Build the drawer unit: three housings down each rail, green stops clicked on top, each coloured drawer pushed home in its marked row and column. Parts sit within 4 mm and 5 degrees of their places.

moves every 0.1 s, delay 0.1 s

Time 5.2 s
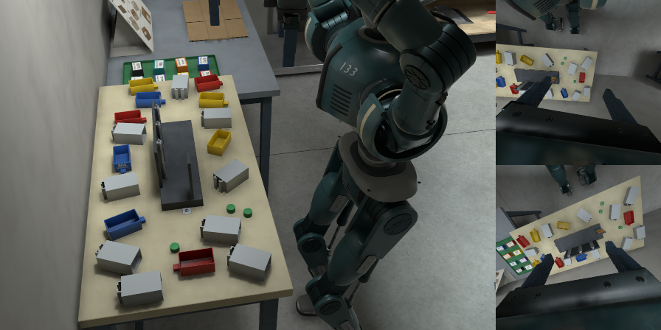C541 R479629522504600500490500401089e519589582 L514614454497600501485501401090e564594407

R510560496498542494500e479521525 L496554490500548505500e492536462
R510562496497543495500e482521523 L496556490499550505500e496536467
R509563496496544495500e490515518 L495556490498550506500e498537471
R509564495496545495500e491515516 L495557490497551506500e499538473
R508562495495544496500e491515514 L496556490496550506500e501537477
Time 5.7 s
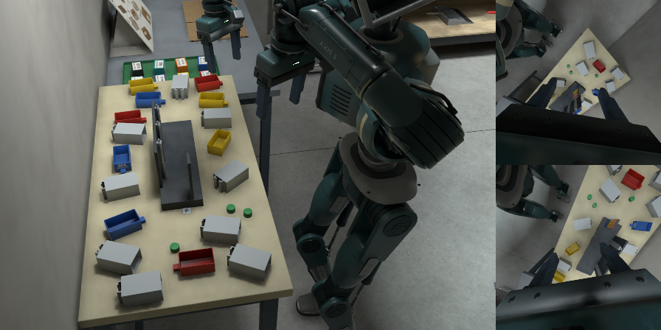C541 R484663520509599488422500438078e511599593 L511644448489599505413492452078e561614390

R507562495494543497500e489516512 L495557490495550507500e504537479
R506562495494544498500e486519510 L495556490494550507500e506537482
R505561495494543499500e484518503 L496555490493549507500e508535485
R505558495494541500500e489505489 L496552490493546507500e511532487
R505548496495534501500 L497543492494538506500e510524491
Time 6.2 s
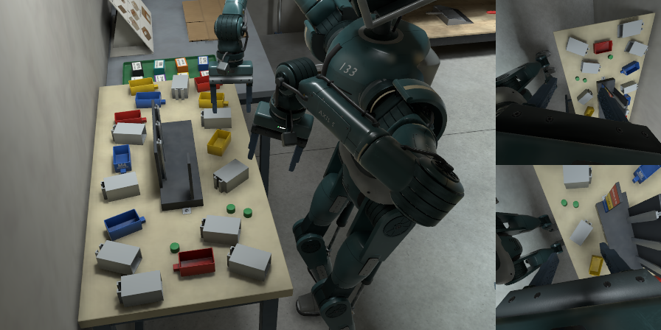C541 R487696517497597475401500512078e504606595 L508674443481598507410479539078e564633380

R503534497496525501500 L498531494495528505500
R502527498497521501500 L498526495496523504500
R502527500498520501500e499490463 L498525496496522504500
R502529500498519501500e491502471 L498527495495524504500
R503530499498518501500e479521488 L497531494494527505500
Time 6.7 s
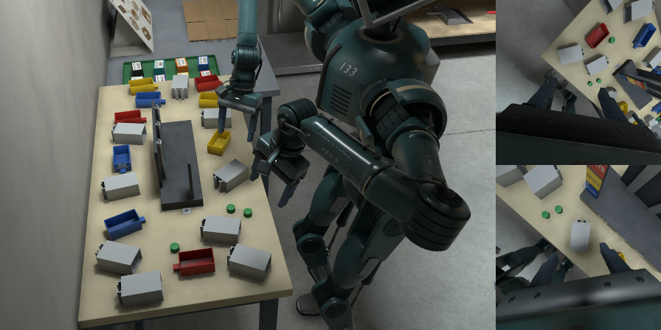C541 R488713516484595474413499550078e502602577 L507690440476597509440479577078e568642378

R503531499498518501500e470538504 L497533494494529505500
R501530498497517501500e468549512 L497538494493532506500
R500527498497512501500e474548513 L496546492490539508500
R500523499499507501500e481541511 L496552491489543509500
R500515500500503501500e490528507 L497551491489539508500
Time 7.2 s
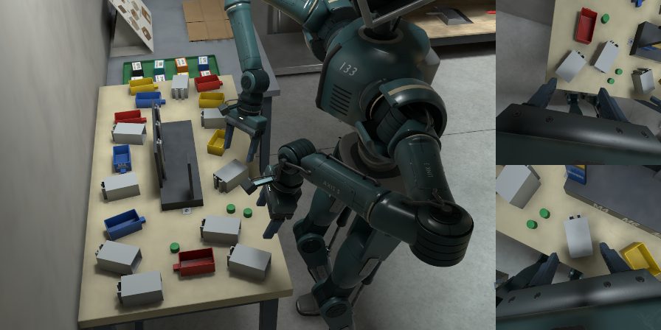C541 R489729516476594476428500570078e488624581 L504715435470595511509491599078e572650377

R499507500e495515507 L498545492491531506500
L498533495494519504500
L499523498497509502500
L500513499499503501500
L500506499
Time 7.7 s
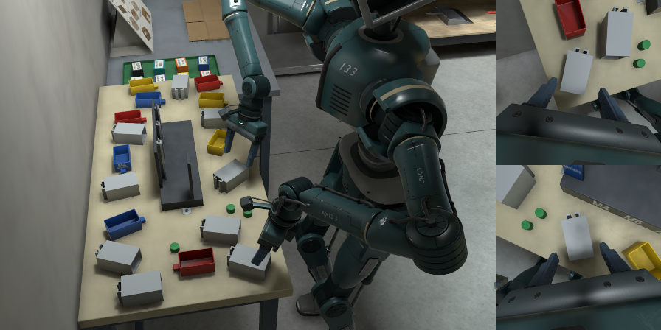C541 R489730516476594475428500570078e487628583 L503729433468594511534500594078e571653377

hold
hold
R499506499500501500500e497511503
R498513498e494524506
R498520498e493534506
